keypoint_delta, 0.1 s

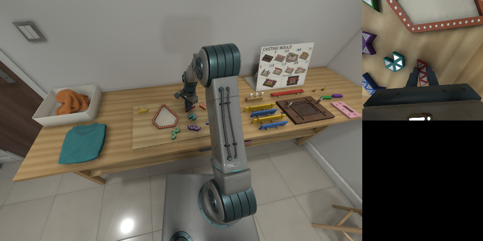R 47 619 591, 0 100 0, -64 0 77, 22. Camera 651, 0 79 61, 100 0 0

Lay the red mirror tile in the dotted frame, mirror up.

R496474500499499505503499495
